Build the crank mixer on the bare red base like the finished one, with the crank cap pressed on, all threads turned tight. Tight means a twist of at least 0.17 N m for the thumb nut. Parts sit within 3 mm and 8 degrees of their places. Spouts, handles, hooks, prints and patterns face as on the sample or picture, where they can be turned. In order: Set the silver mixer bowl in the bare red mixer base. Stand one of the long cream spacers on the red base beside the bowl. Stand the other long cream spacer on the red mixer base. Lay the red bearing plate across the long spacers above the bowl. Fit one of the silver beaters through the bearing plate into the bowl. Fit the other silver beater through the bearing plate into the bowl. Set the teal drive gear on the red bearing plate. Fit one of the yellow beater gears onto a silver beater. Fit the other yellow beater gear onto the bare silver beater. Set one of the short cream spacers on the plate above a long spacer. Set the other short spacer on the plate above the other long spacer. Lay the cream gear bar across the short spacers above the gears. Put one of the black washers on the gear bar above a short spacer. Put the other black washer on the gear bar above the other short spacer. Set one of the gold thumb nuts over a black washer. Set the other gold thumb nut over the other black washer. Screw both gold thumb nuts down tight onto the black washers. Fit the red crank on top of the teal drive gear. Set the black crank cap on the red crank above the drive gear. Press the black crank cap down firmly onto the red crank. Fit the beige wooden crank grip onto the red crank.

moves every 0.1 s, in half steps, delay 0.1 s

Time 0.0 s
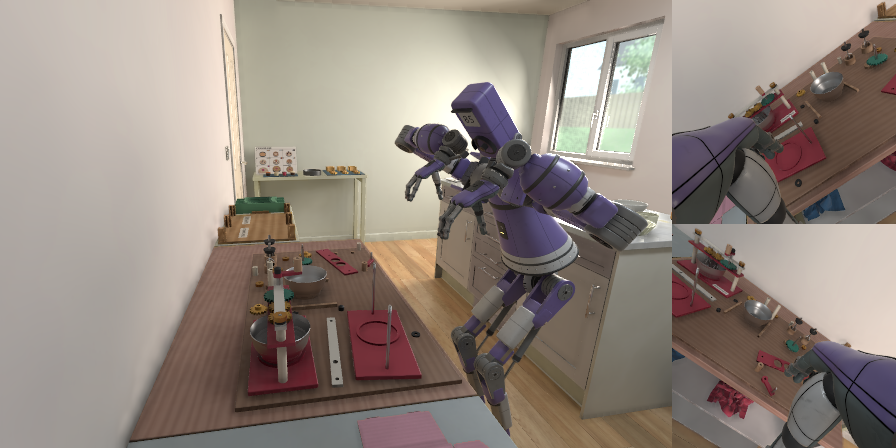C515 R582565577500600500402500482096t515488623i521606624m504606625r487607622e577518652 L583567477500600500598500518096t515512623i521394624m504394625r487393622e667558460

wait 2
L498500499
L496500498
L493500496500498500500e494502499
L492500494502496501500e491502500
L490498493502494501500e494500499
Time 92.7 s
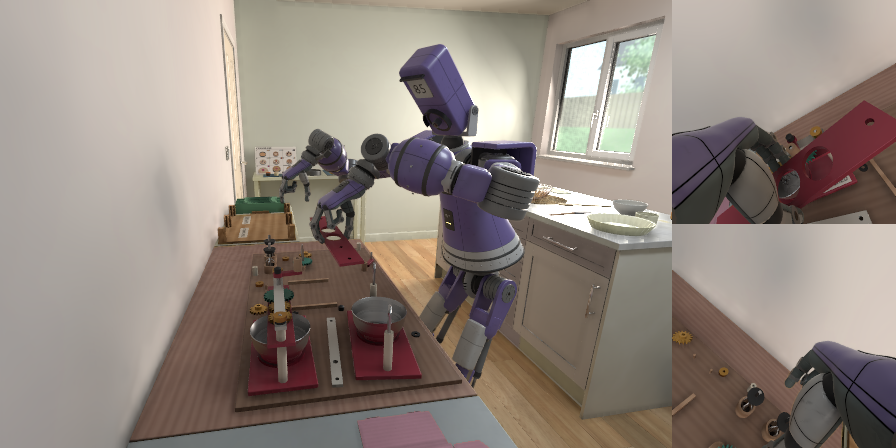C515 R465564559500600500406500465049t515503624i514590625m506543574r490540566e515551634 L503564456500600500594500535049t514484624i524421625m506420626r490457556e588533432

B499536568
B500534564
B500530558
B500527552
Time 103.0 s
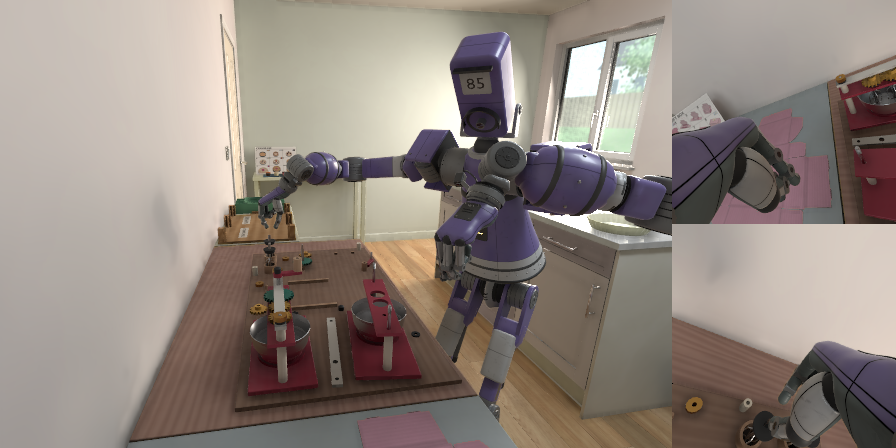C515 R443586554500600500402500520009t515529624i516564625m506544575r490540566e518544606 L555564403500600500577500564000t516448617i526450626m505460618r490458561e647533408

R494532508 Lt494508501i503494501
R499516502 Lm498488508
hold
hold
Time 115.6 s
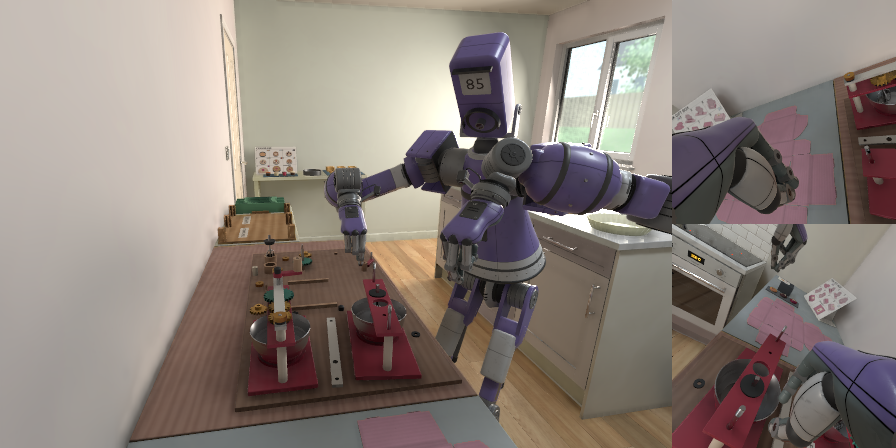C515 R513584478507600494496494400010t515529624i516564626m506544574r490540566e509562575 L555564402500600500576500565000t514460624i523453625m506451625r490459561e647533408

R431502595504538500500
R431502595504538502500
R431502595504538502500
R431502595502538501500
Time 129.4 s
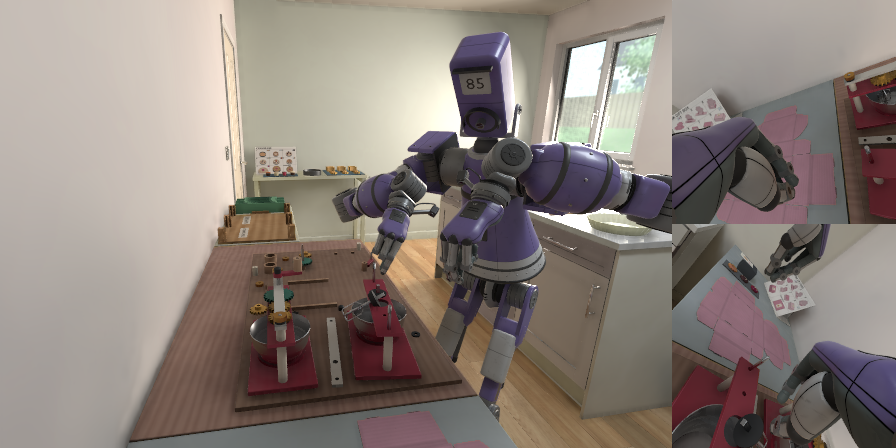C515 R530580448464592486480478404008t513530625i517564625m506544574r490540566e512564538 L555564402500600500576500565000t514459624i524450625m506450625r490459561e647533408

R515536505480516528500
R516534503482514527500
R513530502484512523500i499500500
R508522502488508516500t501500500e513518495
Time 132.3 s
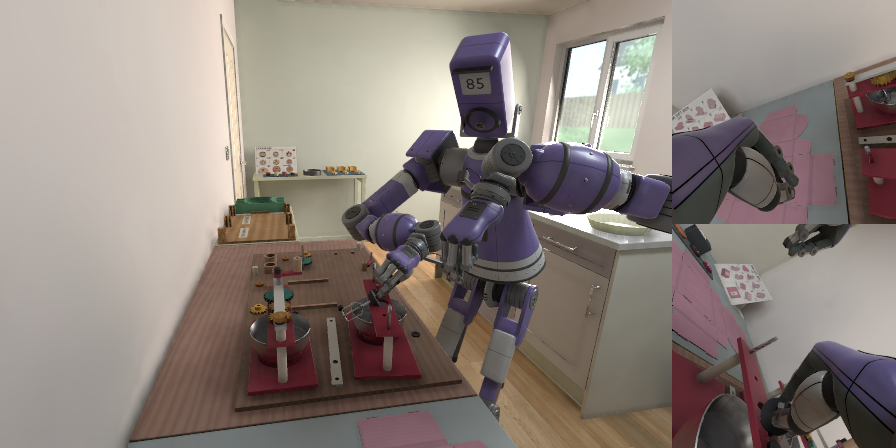C515 R528596447438575477471450418000t515539624i517556625m506544572r490540564e520578539 L555564402500600500576500565000t514459624i524450625m506450625r490459561e647533408

Rm500500497r500500497
Rm500500497
Rm500500497r500500497
hold
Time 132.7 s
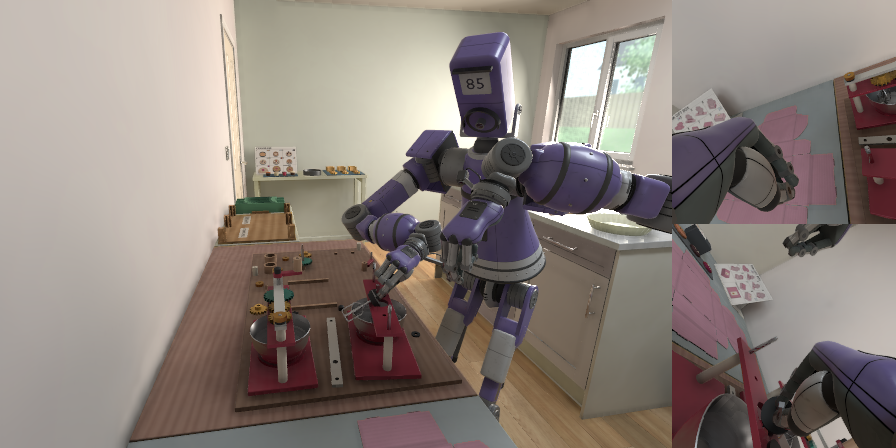C515 R528596447438575477471450418000t513539624i518556625m506544569r490540561e520578539 L555564402500600500576500565000t514459624i524450625m506450625r490459561e647533408

Rt505517494m500500497r500501497
hold
Rt507515494i501486494m500500497r500501498
Ri501486495r500501498
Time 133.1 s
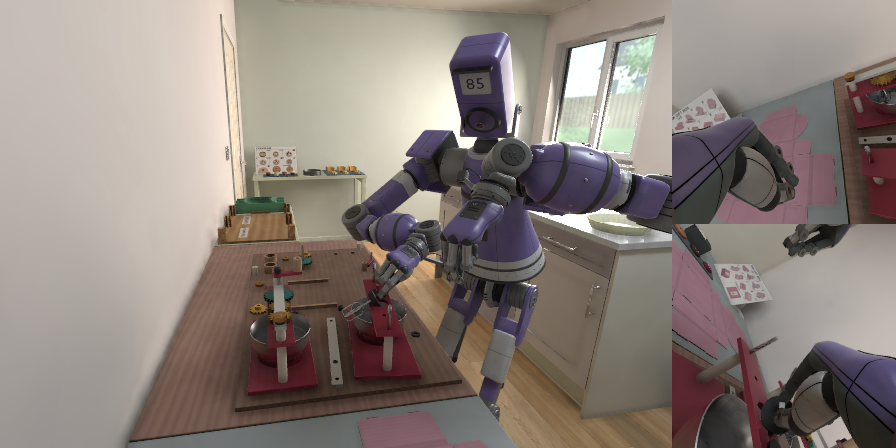C515 R528596447438575477471450418000t513539624i518556625m506544565r490541558e520578539 L555564402500600500576500565000t514459624i524450625m506450625r490459561e647533408

Rt506515495i500487495m500501498
Rr500501499
Rt504514495m500501499
hold
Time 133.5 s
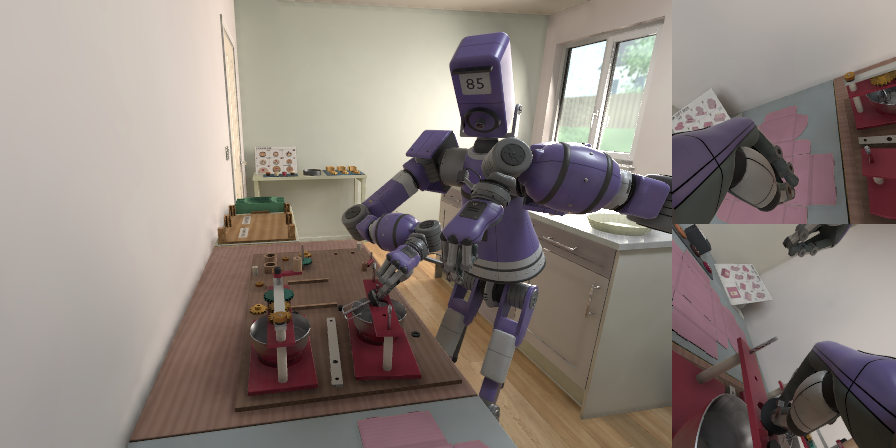C515 R528596447438575477471450418000t517539624i516556625m506545563r490542556e520578539 L555564402500600500576500565000t514459624i524450625m506450625r490459561e647533408

R498498499502498496500t501514495i502487495
R494494499500498491500
R491490500500496487500
R488490501501496485500
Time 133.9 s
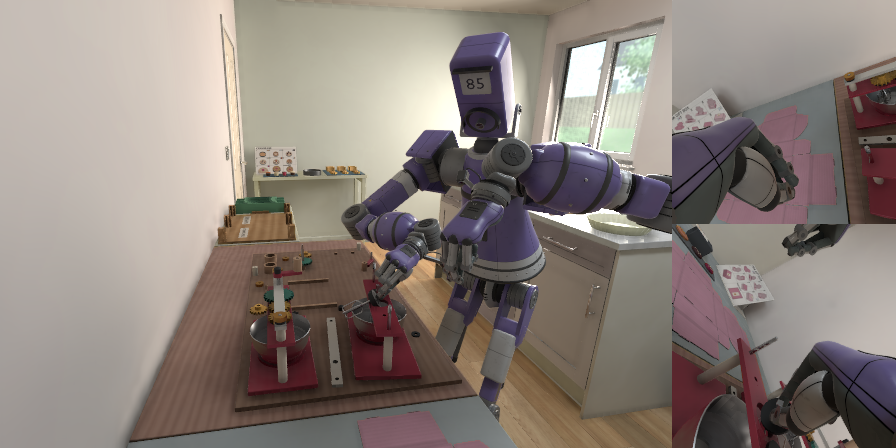C515 R528596447441577476470451418000t517539624i516557625m507545563r490543556e519578540 L555564402500600500576500565000t514459624i524450625m506450625r490459561e647533408

R488490501502496483500t500513495
R489490499502496483500
R489490499502496483500e485482513
R488490501501496485500t500513495
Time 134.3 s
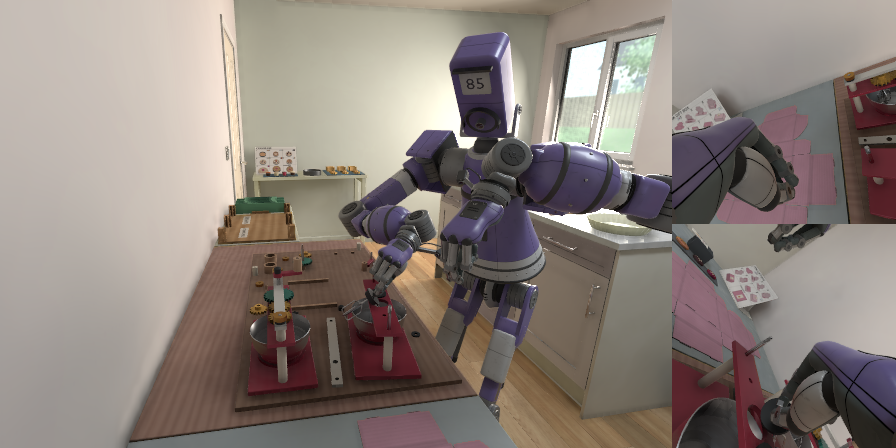C515 R526594447451584476467456416000t517539624i516556625m507545563r490543556e516575543 L555564402500600500576500565000t514459624i524450625m506450625r490459561e647533408

R488492501501496485500
R487492500502496483500
R487490498502496483500
R487490498502494483500
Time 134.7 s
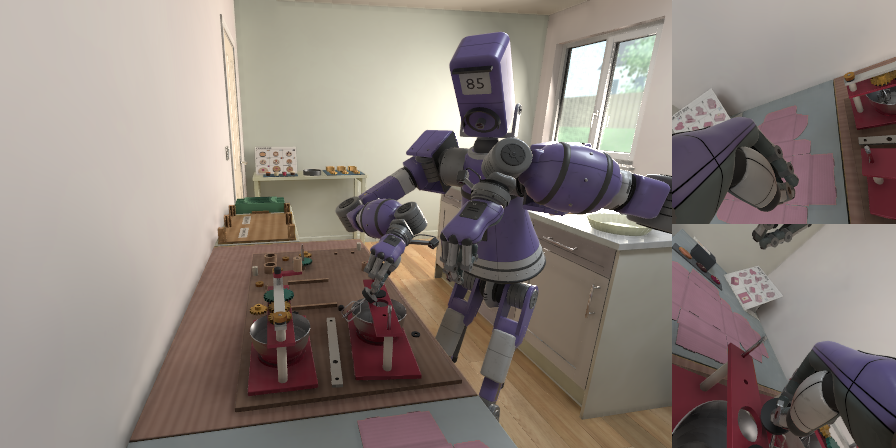C515 R524592447462589475465461415000t517539624i516556625m507545563r490543556e514572546 L555564402500600500576500565000t514459624i524450625m506450625r490459561e647533408

R487492500502494483500
R487492500501496485500
R487494500503496486500
R487492500503496484500
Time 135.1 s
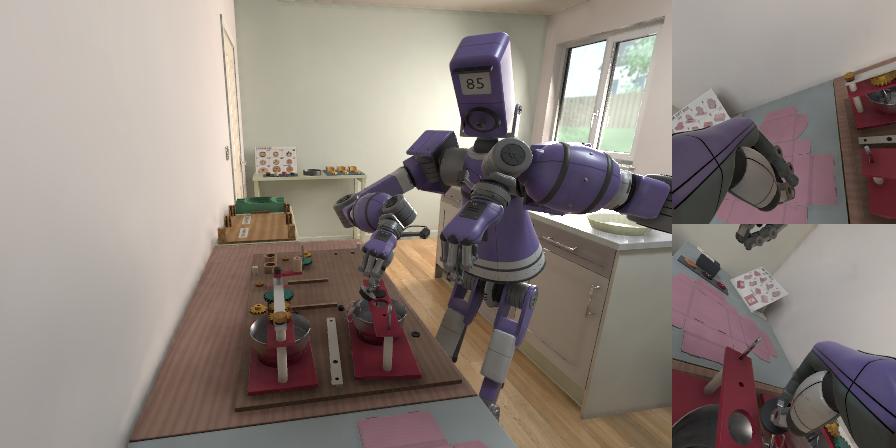C515 R522591447473593475464466413000t517539624i516556625m507545563r490543556e512569548 L555564402500600500576500565000t514459624i524450625m506450625r490459561e647533408

R487492500503496484500t499513496i503486495
R485494499502496483500
R485496499502496483500
R485494499503496484500
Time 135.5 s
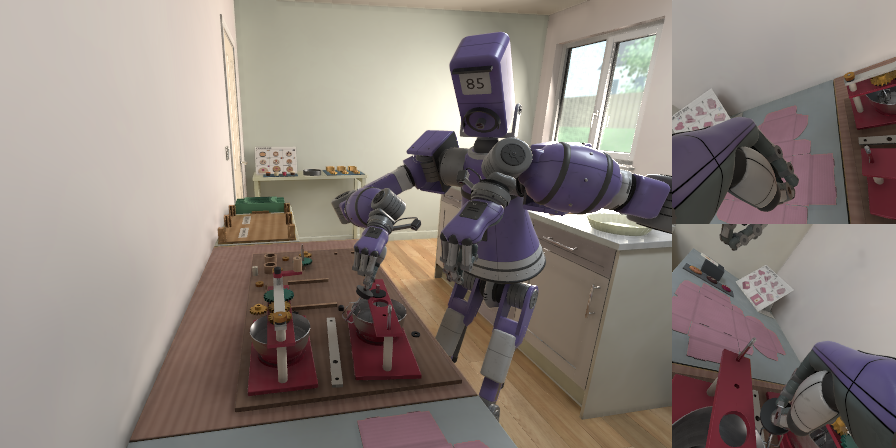C515 R519590447485596477463472411000t514539625i518556626m507545563r490543556e511567550 L555564402500600500576500565000t514459624i524450625m506450625r490459561e647533408

R487492498503496486500t503514495i501487495
R487494498503496486500
R487496500503494484500
R485496499503496484500
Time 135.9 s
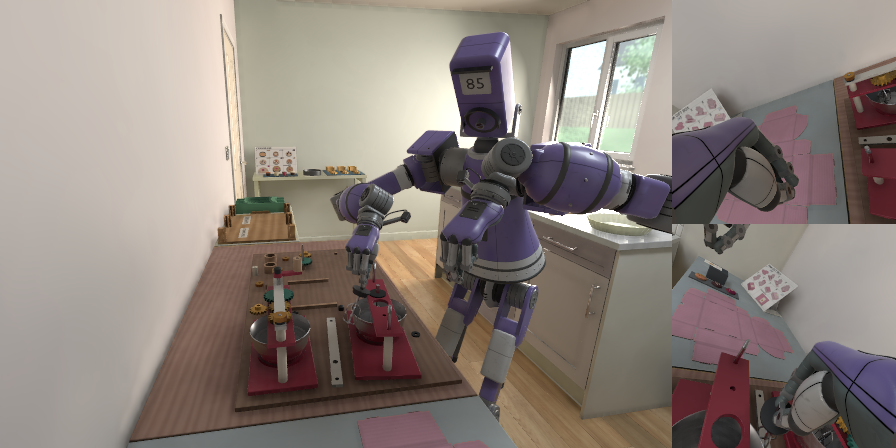C515 R517589447494597478463478410000t513539624i517556625m507545563r490543556e510565550 L555564402500600500576500565000t514459624i524450625m506450625r490459561e647533408

R485494499503496484500t505514495e492482503
R487496500503496484500
R485496499503496484500
R485496499503496484500
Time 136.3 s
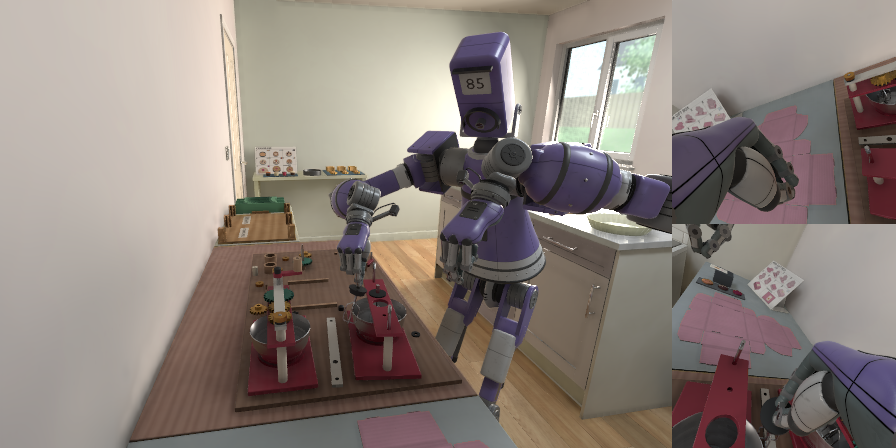C515 R514588447508598481463485408000t514539624i517556625m507545563r490543556e508562551 L555564402500600500576500565000t514459624i524450625m506450625r490459561e647533408

R486496497503496484500
R486498497503496484500
R486498497505496485500
R487498500504496487500t506514495
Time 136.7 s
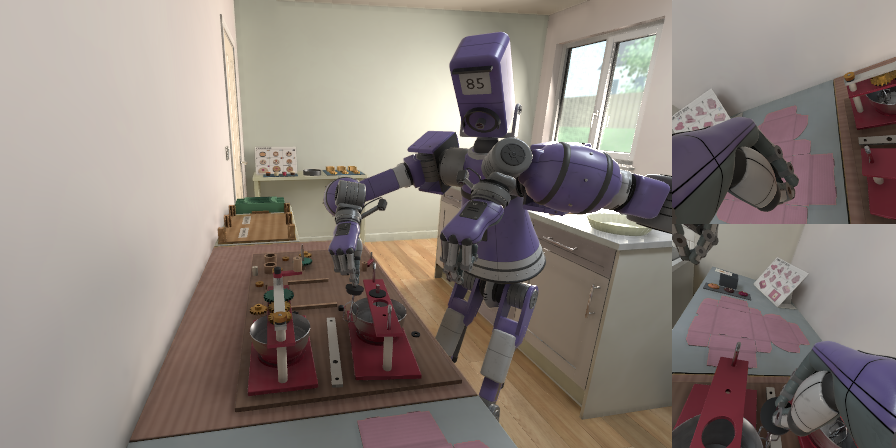C515 R512587446520597484465492407000t514539624i517556625m507545563r490543556e508561549 L555564402500600500576500565000t514459624i524450625m506450625r490459561e647533408

R487498500504496487500
R485498499505494485500
R486498497505494485500
R487498498503496486500
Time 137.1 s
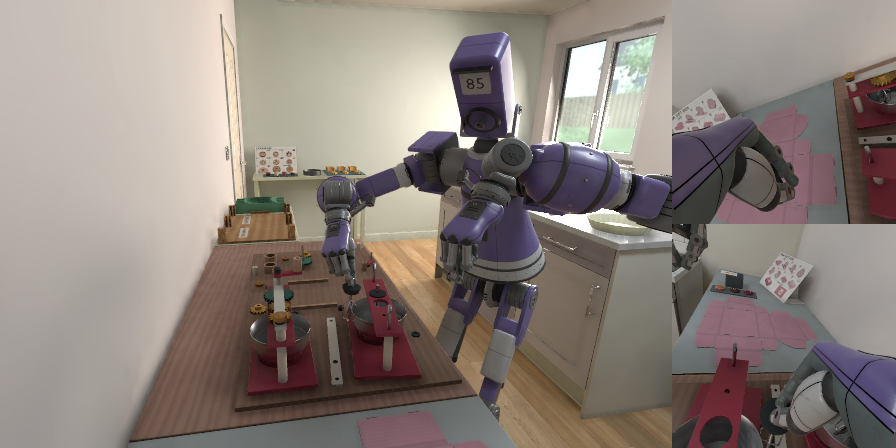C515 R509587446530595489468499405000t517539625i517556626m507545563r490543556e508559547 L555564402500600500576500565000t514459624i524450625m506450625r490459561e647533408

R491500500503498490500t501514495i501487495
hold
R498500499501500498500
hold
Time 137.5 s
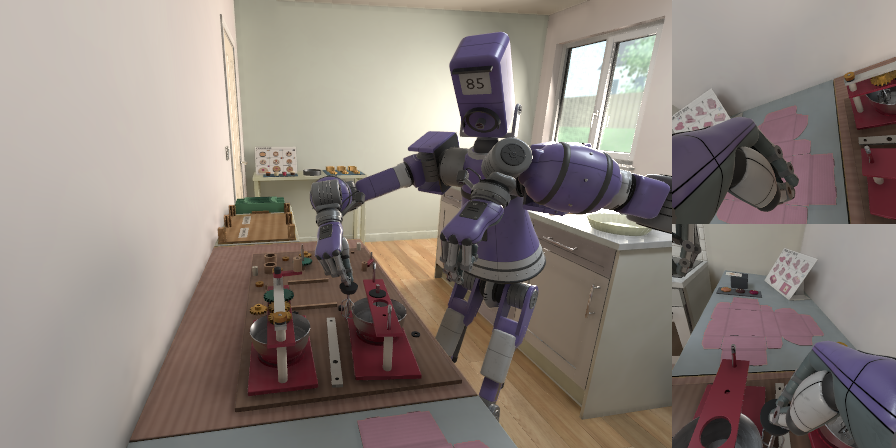C515 R508587446536593491469503405000t518539625i516556625m507545563r490543556e508559546 L555564402500600500576500565000t514459624i524450625m506450625r490459561e647533408

hold
R500478500t499514495
R502456501
R509436500498496499500
